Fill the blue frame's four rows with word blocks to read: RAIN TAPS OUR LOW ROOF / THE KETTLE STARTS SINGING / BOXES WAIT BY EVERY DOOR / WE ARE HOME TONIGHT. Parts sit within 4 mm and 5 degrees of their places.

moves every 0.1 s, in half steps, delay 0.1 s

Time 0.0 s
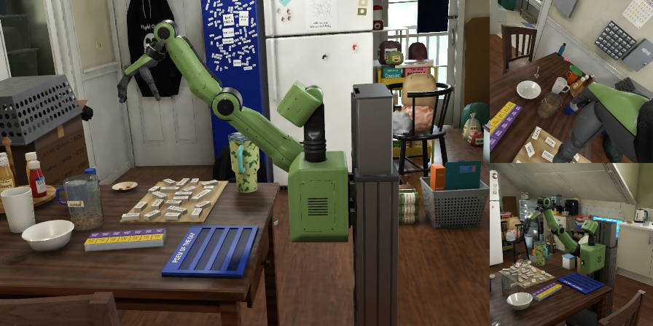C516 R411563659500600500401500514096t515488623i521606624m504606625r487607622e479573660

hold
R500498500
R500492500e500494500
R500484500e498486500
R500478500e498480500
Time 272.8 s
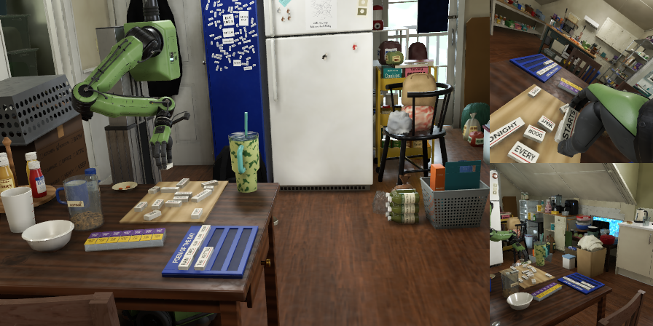C516 R418630699503599485482485403067t514506624i524588625m506588625r490542556e351568715

R478524514505536493500
R478534517506538495500
R479542519507538497500
R475558521510538500500
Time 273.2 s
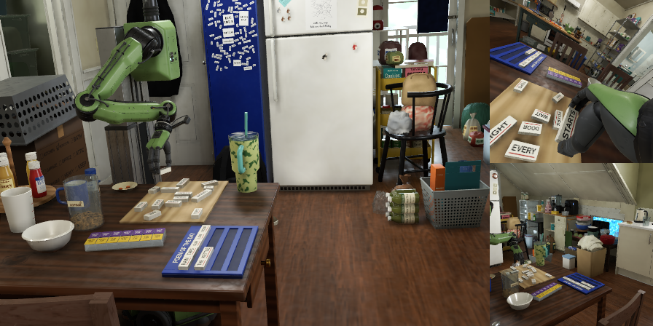C516 R414635702504599487458490410067t514506624i524588625m506588625r490542556e350577722

R475570521512536504500
R478572517513528507500
R483562513511518505500
R490538507507508505500
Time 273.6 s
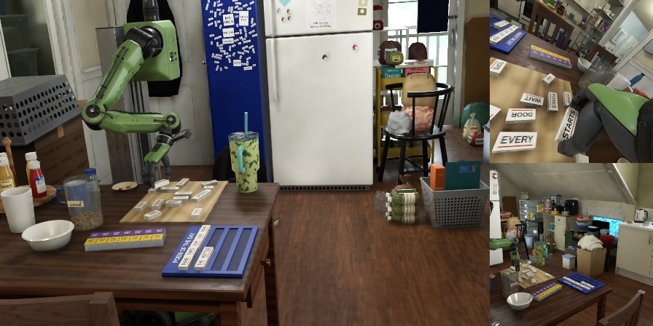C516 R408650706498600496438495422067t514506624i524588625m506588625r490542556e353589735

hold
R500500500500500500500
hold
R500502500
R500514500501500498500
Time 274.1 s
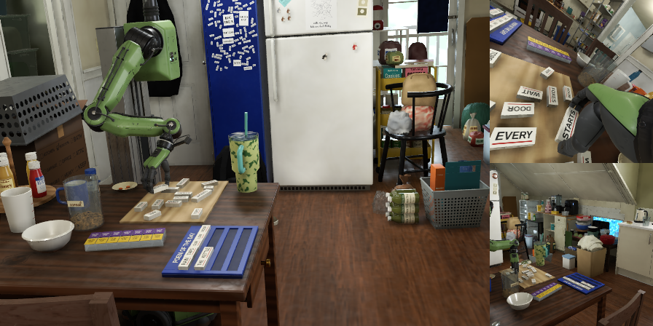C516 R408652707497600497437496422067t514506624i524588625m506588625r490542556e353590736

R500528500503498495500
R500530500
R500526500504500498500
R500518500
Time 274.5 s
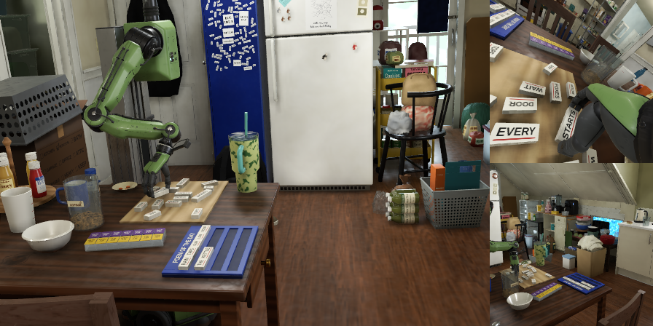C516 R408657707500600499437499422067t514506624i524588625m506588625r490542556e353591737

R502512501
hold
hold
Rt502514500i500493500m499494500r500501499
R500500500
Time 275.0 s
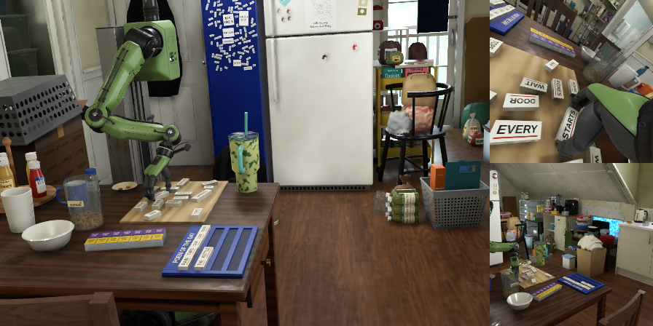C516 R408659707500600500437500422067t514506624i524588625m506588625r490542556e353592738

Rt501510500i500495500m499496500
Rt500503500i500498500m500499500r500499500
Rt499499500i500501500m501501500r500499501
Rt499498500i500502500m501502500
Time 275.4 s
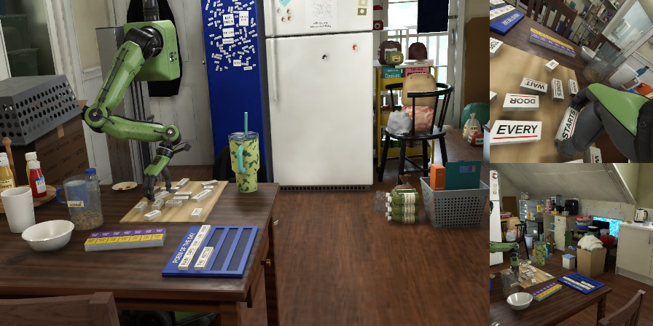C516 R408660707500600500437500422069t515505624i524588625m506589625r490543556e353592738

Rt500497500i500503500m500503500
Rt500497500i500504500m500504500
Rt500497500i500502500m500502500r500499502
Rr500499505
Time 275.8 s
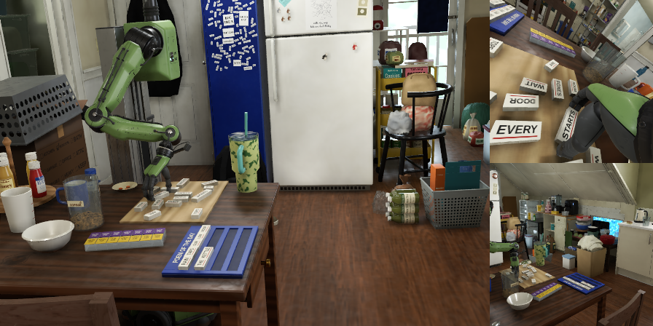C516 R408660707500600500437500422076t515502624i524592625m506593625r490542557e353592738

Rr500499505
Rr500499506
Rt501500500r500499505
hold
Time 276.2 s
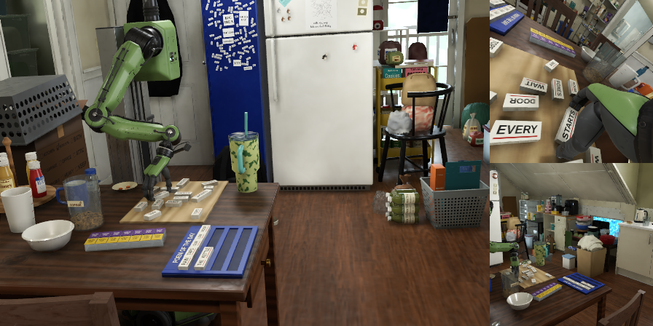C516 R408660707500600500437500422077t515500624i524592625m507593625r490540564e353592738

hold
R500496500
R502488501
R500478503497500500500
R499470502496500502500
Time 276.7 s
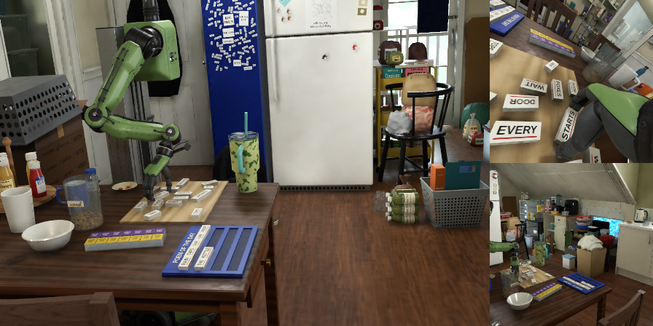C516 R408659707500600500437500422077t515501624i524592625m507593625r490540566e353592738

R500458500493500503500
R500452500493500503500
R502466501
hold
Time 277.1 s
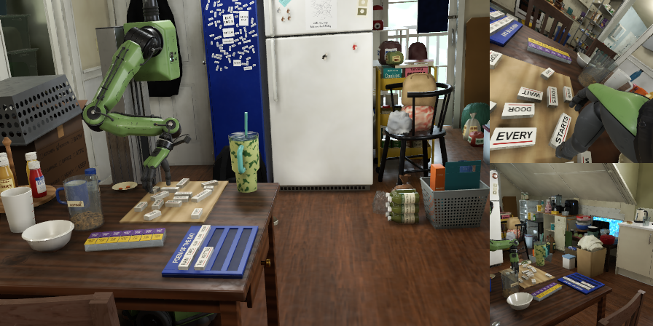C516 R408651707499600496437496422077t515501624i524592625m507593625r490540566e352589735

hold
R498500499500500500500
R500498500500498500500t500505500i500495500m500496500
R507484493498492499500t500513500i500487500m500488500
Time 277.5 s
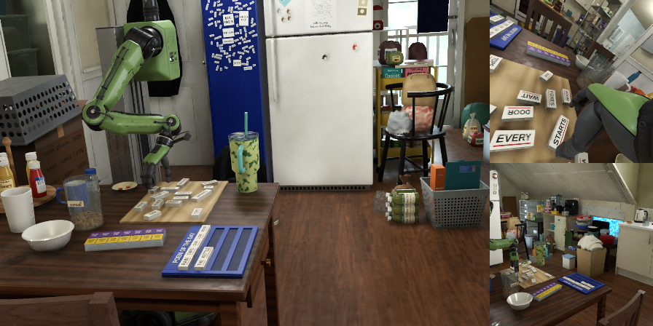C516 R408649707498600495438495422077t515501624i524592625m507593625r490540566e352589734

R515468486495484497500i500487500m500488500
R523452482492474497500t500511500i500488500m500488500
R530444482492468497500t500510500i500489500m500488500
R535440486492466497500t500510500i500495500m500495500
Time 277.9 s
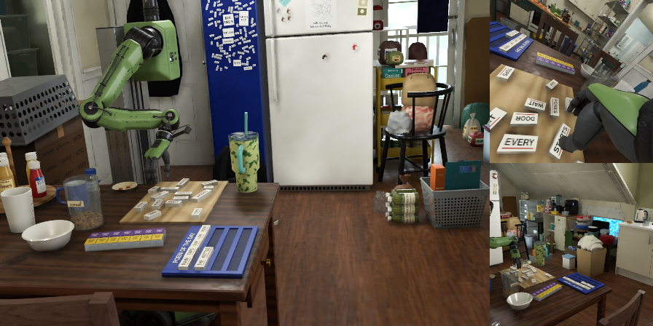C516 R412640703501600490451492413043t515517624i524574625m507575626r490540566e351583728

R533440492492464497500t500502500i500496500m500495500
R533442499494464498500t500503500
R532444503494466498500t500501500
R527454507496470499500t500507499i499496500m500496499r500500498
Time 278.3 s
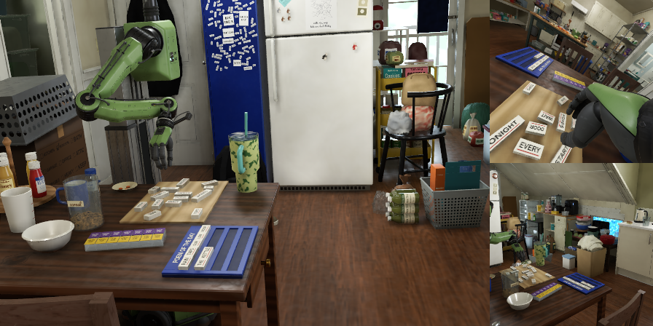C516 R419630702505599487471489405035t515521624i524571625m506571626r490540566e351576721

R520466507496478499500t500501500i500499500m500499500r500500501
R509482504497488500500i500501500m500501500r500500501
hold
Rm500501500
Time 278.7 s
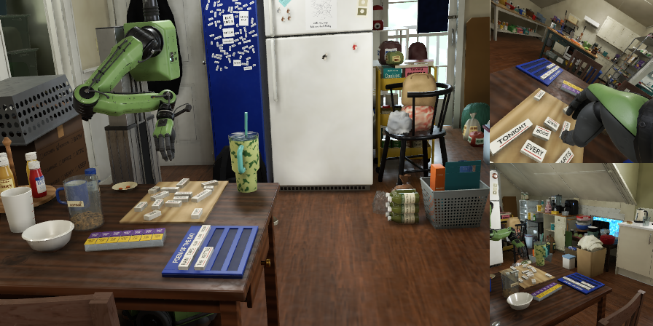C516 R422624703507599485484486402032t515523624i524570625m507570625r490540566e352570715

hold
B499500500
B490500503
B475500509
B460499515
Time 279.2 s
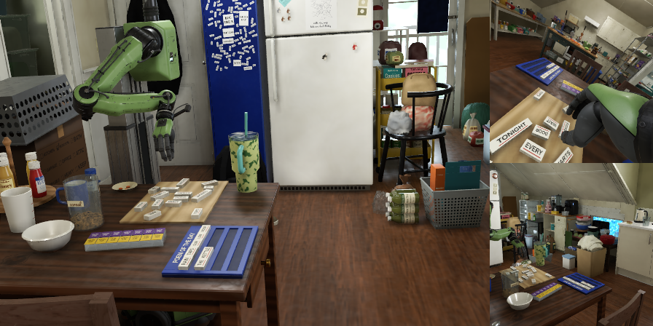C516 R421624704507599485484486402033t515523624i524570625m507571625r490540566e351570715

B453499518
B456499515
B469500510
B486500505
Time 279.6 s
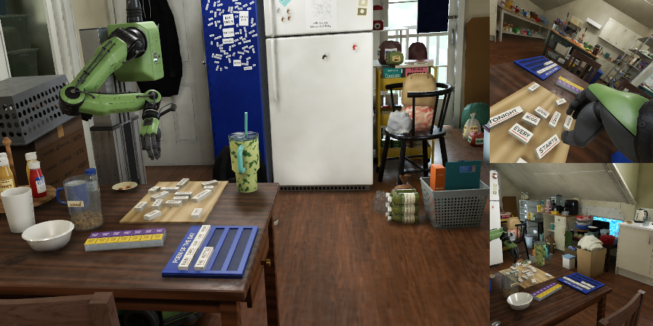C516 R407623711508599485489486402033t515523624i524570625m507571625r490540566e339570719

hold
hold
hold
hold
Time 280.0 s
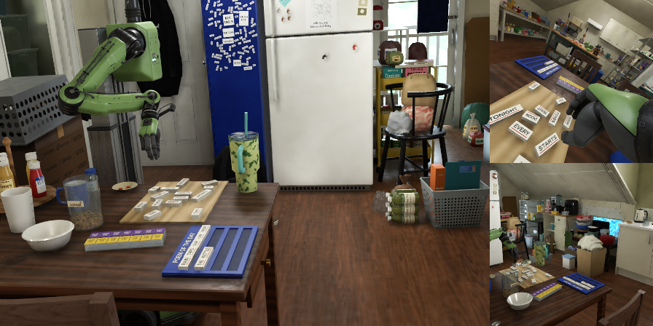C516 R408624711508599486489486401033t515523624i524570625m507571625r490540566e336570719

hold
hold
hold
R512498517506492499500
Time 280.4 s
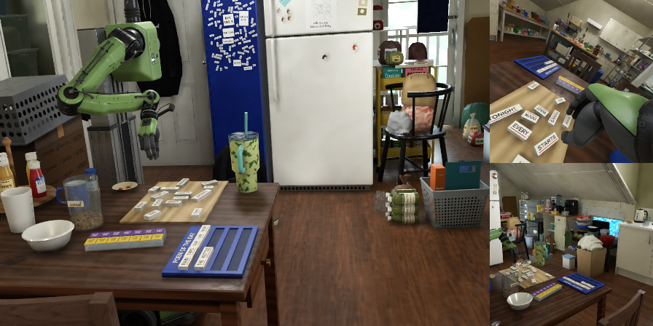C516 R407624711508599485489486402033t515523624i524570625m507571625r490540566e336570719

R524500537511484499500
R530514565521480496500
R531530583528480497500
R531538596532480495500
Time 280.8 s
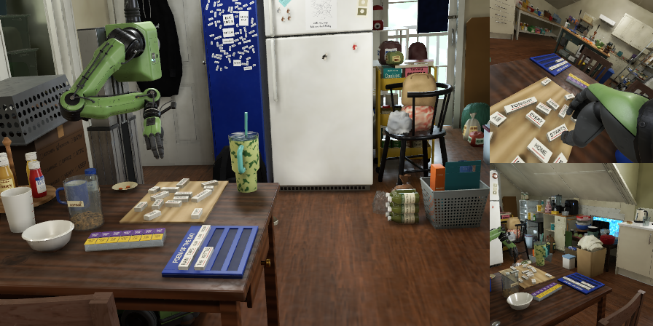C516 R412626720510599497499497400033t515523624i524570625m507571625r490540566e336576724

R533538600532480492500
R536532603532482489500
R540526604530482488500
R543518603528482487500
